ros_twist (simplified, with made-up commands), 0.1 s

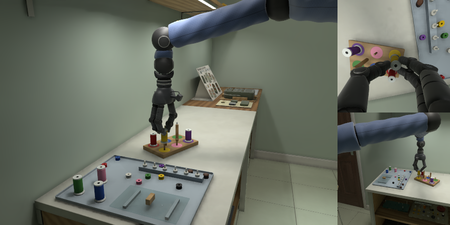R 790 -613 116, 0 0 -100, 33 94 0, 15, tips 0 -18 176, 15 21 178, -15 19 178. Base. Camera 408 299 450, 36 -90 -26, -93 -37 -1

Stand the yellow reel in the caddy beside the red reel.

twist: {linear: {x: -0.001, y: 0.001, z: -0.020}, angular: {x: 0.00, y: 0.00, z: 0.00}}
gripper: {position: 0.000}
thumb: {thumb_x: 0.000, thumb_y: 0.000, thumb_z: 0.000}
index: {index_x: 0.000, index_y: 0.000, index_z: 0.000}
middle: {middle_x: 0.000, middle_y: 0.000, middle_z: 0.000}
cmd_vel: {linear: {x: 0.000, y: 0.000}, angular: {z: 0.00}}
